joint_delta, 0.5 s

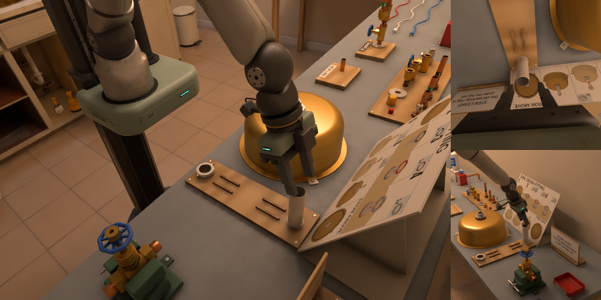R joints 7 34 5 105 -7 22 6, 619 -37 145, 33 -2 -95, 6 100 0, 50. Torso joints 540. Camera 790 -402 584, -52 53 -67, 77 63 -10

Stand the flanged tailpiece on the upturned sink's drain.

R500537492495498467502500
